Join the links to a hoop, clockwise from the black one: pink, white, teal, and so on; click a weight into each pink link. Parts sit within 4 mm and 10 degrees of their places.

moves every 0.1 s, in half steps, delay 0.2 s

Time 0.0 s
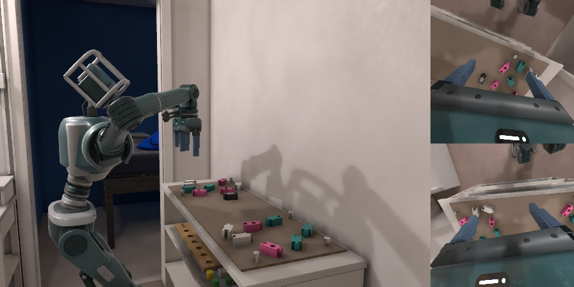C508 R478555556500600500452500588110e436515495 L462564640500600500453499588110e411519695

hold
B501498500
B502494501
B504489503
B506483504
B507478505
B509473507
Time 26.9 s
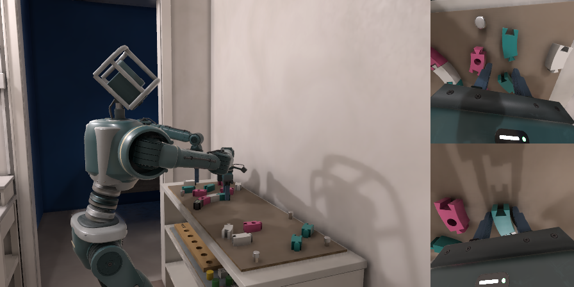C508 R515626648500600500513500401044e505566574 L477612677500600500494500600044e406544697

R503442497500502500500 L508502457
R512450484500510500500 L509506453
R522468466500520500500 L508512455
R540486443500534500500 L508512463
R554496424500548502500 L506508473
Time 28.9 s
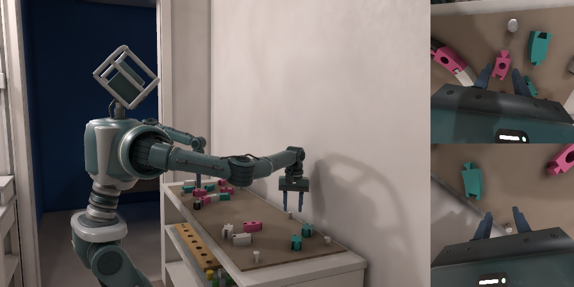C508 R578613560500600500403500525044e521560511 L480615662500600500494500600044e414544694

R523506470500520498500
R509502486
R503500497498502500500
R500500500
hold
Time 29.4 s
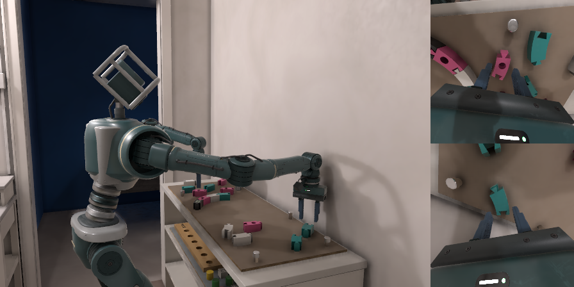C508 R587616547501600499414501551044e521560511 L480615662500600500494500600044e414544694

L498502500
L498508498
L500520500
L502534500
L500544500
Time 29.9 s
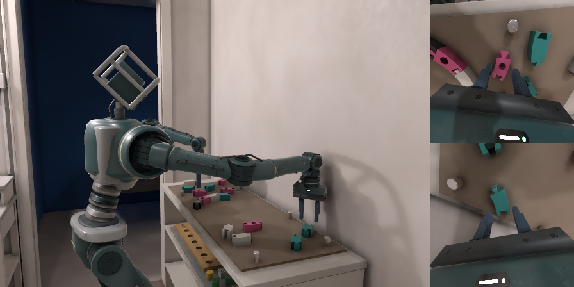C508 R587616547500600499414501551044e521560512 L480616662500600500494500600044e414544694

L500540500
L500530500
L500514500
hold
hold
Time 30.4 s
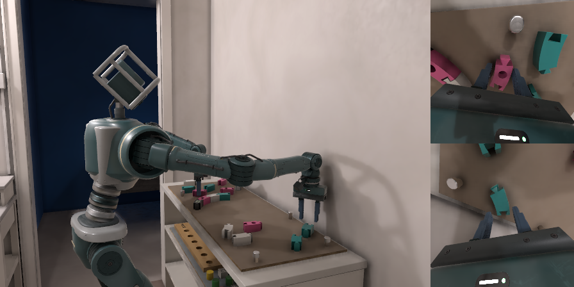C508 R587616547500600498414501551044e521560512 L480625662500600500494500600044e415549693

L500500500500500500478
hold
hold
hold
L500498500
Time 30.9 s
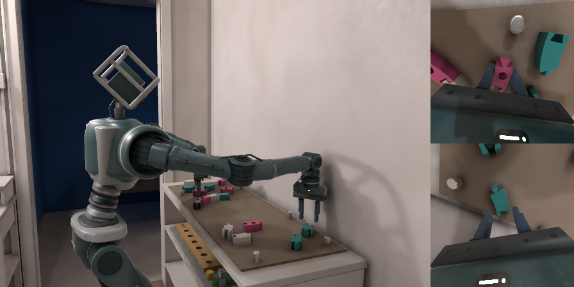C508 R587616547500600499414501551044e521560512 L480626662500600500494500600033e415549693

L500482500
L500464500
L500446500e496468501
L505438497
L520446492500502500500
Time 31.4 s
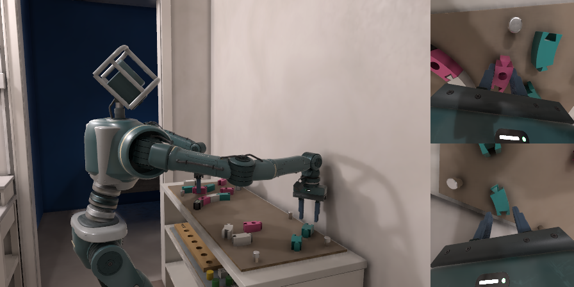C508 R587616547500600499414501551044e521560512 L480620662500600500494500600032e414548694

L542464485500506500500
L571482475500510500500
L598494467500512500500
L613502462500514500500
L620504460500516498500e601508416
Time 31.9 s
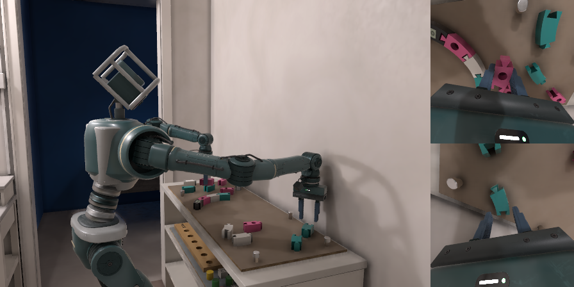C508 R587616547500600498414501551044e521560512 L492610658499600500500500600032e421543690

L612508460500516498500
L598512467500514498500
L569512477500508498500
L542506487500506498500
L519502496
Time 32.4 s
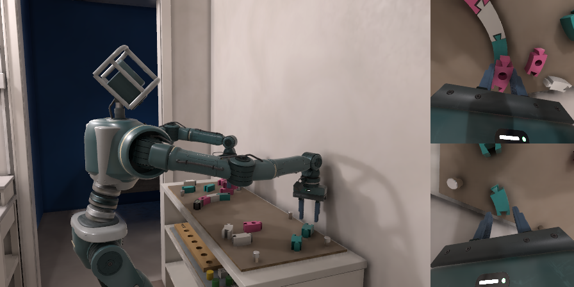C508 R587616547500600498414501551044e521560512 L520612648499600499513501599032e446547668

L506502499
hold
hold
L502516500
L504530501500502498500
L504530501
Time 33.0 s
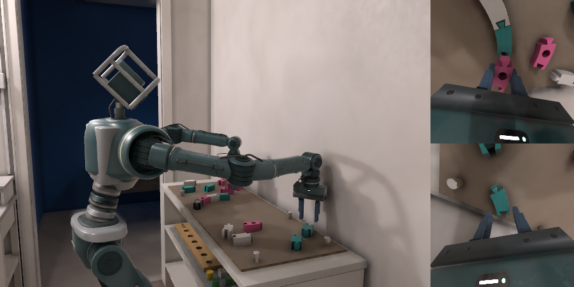C508 R587616547500600499414501551044e521560512 L524613647500600500515500599032e450548662

L502520500
L500518500
L498520500
L498524500
L498528500500498500500
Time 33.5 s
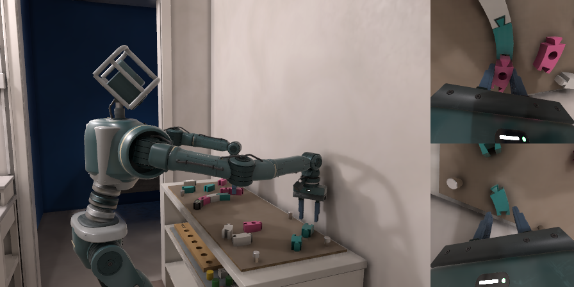C508 R587616547500600499414501551044e521560512 L524619647501600500515500599032e451552661

L498526500
L500518500
L500508500
hold
hold
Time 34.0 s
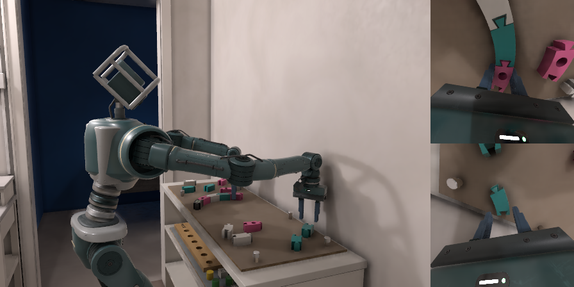C508 R587616547500600499414501551044e521560512 L524626647501600500515500599032e451556661

L500502500500500500512
hold
hold
hold
L500492500
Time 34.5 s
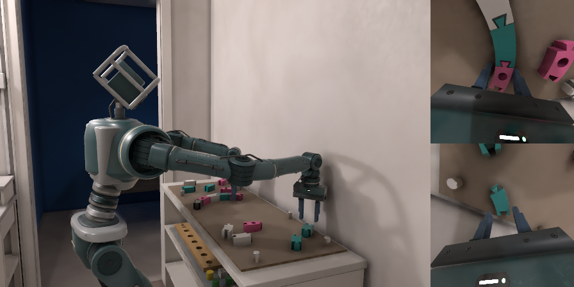C508 R587616547500600499414501551044e521560512 L524626647501600500515500599044e451556660

L500478500
L500460500
L498446500e500464508
L490446508502498502500
L478460524501496504500
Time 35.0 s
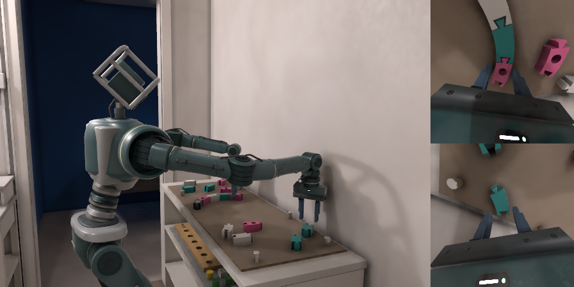C508 R587616547500600499414501551044e521560512 L524620647501600500515500599044e451554661

L460478542500492508500
L436492563501490515500
L420498580500486516500
L412498589500484518500e443490563
L407498592500484518500e439486560
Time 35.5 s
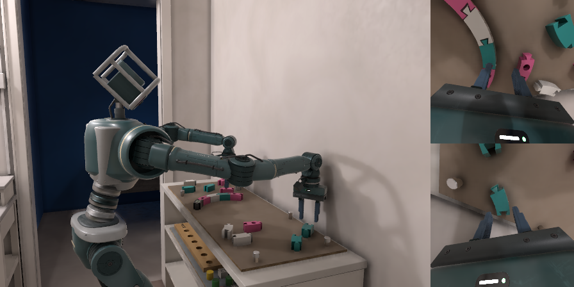C508 R587616547500600499414501551044e521560512 L513613658493600501508500600044e445547670

L405500593499484520500e438490554
L405500593499484520500e444498547
L407500594499484520500e444500540
L407500592497484520500e447500535
L407500592497482520500e450500530
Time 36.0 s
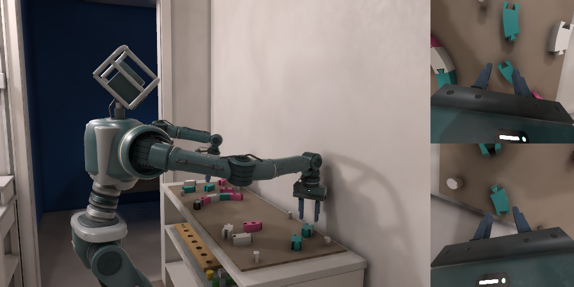C508 R587616547500600499414501551044e521560512 L488612683476597498493500600044e429545686

L412502587498484518500e453500524
L423506577498486516500
L441506558497490512500
L460506538498494510500
L479502522501496506500
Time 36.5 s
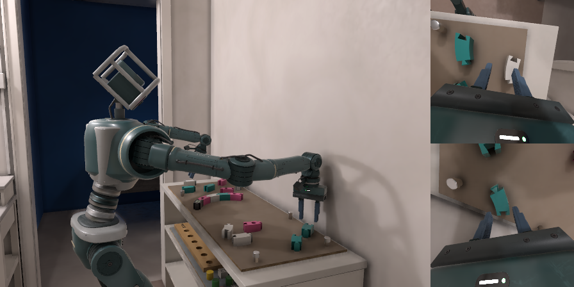C508 R587616547500600499414501551044e521560512 L466613705461592491479500598044e416546693

L492500508
hold
hold
hold
L500508500
L500520500
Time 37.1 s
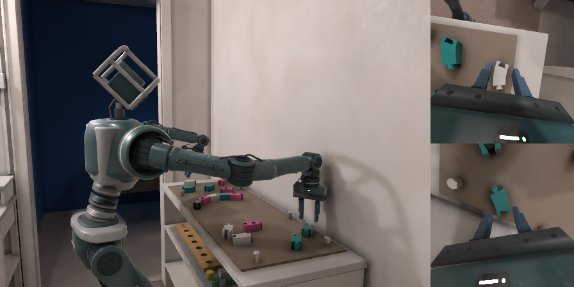C508 R587616547500600499414501551044e521560512 L461613709458590490476499597044e413547694

L500536500
L500544500
L500540500
L500528500
L500514500
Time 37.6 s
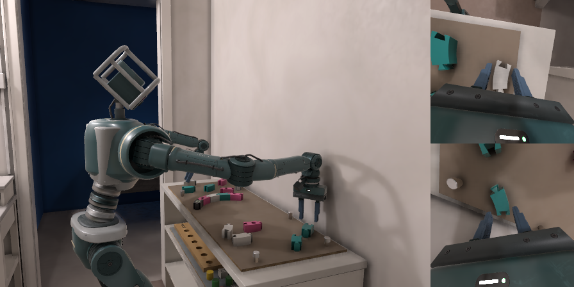C508 R587616547500600499414501551044e521560512 L461621709458590490476500597044e414550694

L500506500
hold
hold
L500498500500500500497
hold
hold
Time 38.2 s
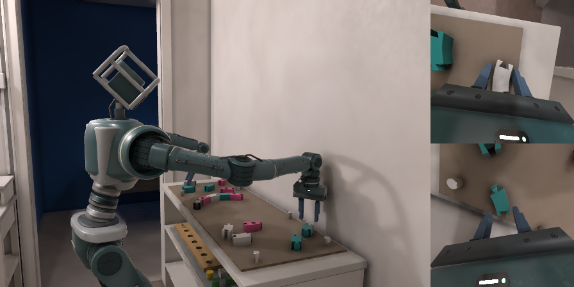C508 R587616547500600499414501551044e521560512 L461624709458590490476500597044e415552693

L500500500500500500497
hold
L500500500500500500497
hold
L500500500500500500497
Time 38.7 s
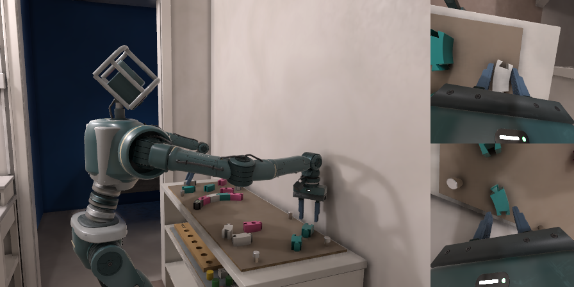C508 R587616547500600499414501551044e521560512 L461624709458590490476500597038e415552693

hold
L500500500500500500497
hold
L500500500500500500497
L500498500
L500484500
L500466500500500500497
L500448500
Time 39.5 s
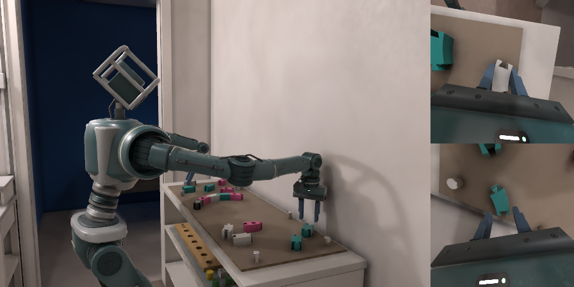C508 R587616547500600499414501551044e521560512 L461624709458590490476500597033e415552693

L503440497498498500500e496468501
L513450487498488500500
L526466477500474500500
L546484461500456500500
L565494447500440500500
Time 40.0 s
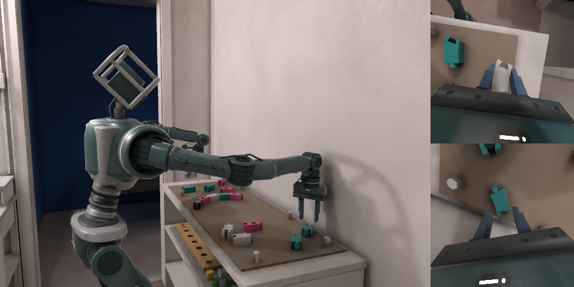C508 R587616547500600499414501551044e521560512 L462611708459590488473500596033e414546694

L581500434500426500500
L590502428500418500500e543510475
L595500425500414500500e538506476
L597500428500412500500e531504480
L596500430500412500500
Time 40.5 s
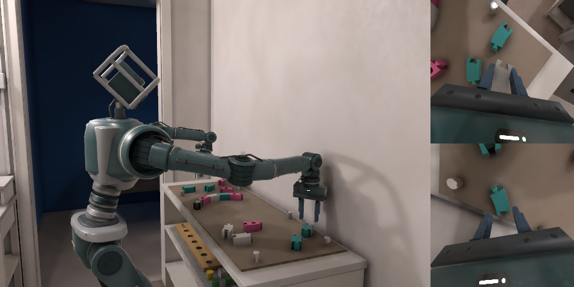C508 R587616547500600498414501551044e521560512 L480610693472591468425500566033e425548688

L598500432500412500500
L600500431500412500500
L600500433500412498500
L597502434500412498500e517488488
L592502439500416498500
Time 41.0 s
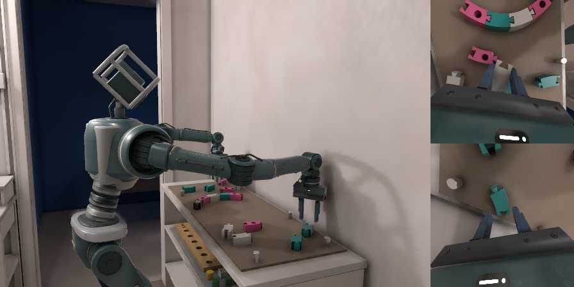C508 R587616547500600498414501551044e521560512 L507610674502591458400499491033e431550683

L581504449500426500500
L565506457500440500500
L546504471500456498500
L526500483500474498500
L512500494500488500500
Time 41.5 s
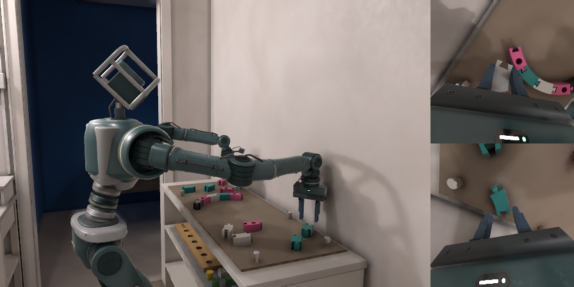C508 R587616547500600498414501551044e521560512 L529611659529591470430498428033e439548677

hold
hold
L500500500
L500500498500500498490
L504502491
L511504480
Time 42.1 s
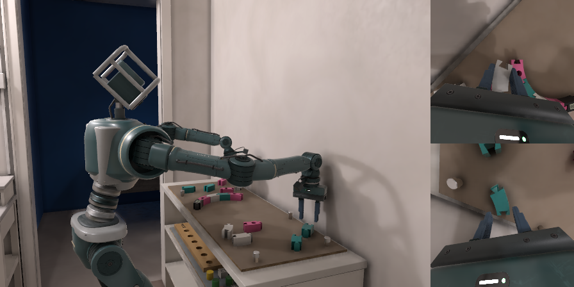C508 R587616547500600499414501551044e521560512 L533611657533591474440499420033e441547675

L522510460
Re500500500 L531514446e535506457
L535514438e538504451
L534512440500500500500
R500506500 L525510454
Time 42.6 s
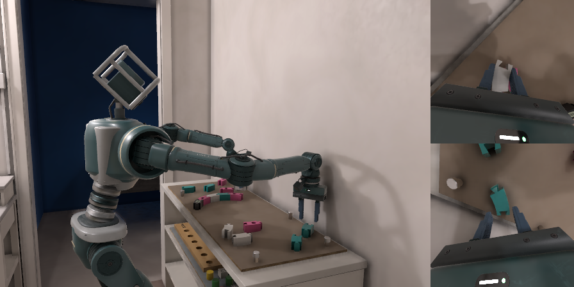C508 R587616547500600498414501551044e521560512 L537613649533591474440499420032e445548670

R500512500 L515508471
R498518500 L507510487
R498522500 L503512497
R500526500 L500516500
R502526502 L498520500
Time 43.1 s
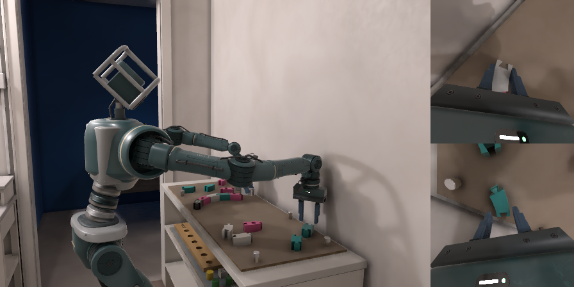C508 R587618547500600498414501551044e521561512 L543616638533591474440499420032e451551661

R500526500 L498526500
R500524500 L498528502
R500518500 L498524500
R502512500 L500518500
L500510500
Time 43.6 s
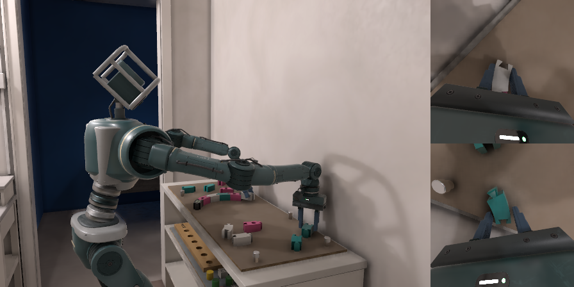C508 R587625547500600498414501551044e521564513 L542622638533591474440499420032e451554660

R500502500
hold
hold
R500500500502500500478 L500502500500498502512
hold
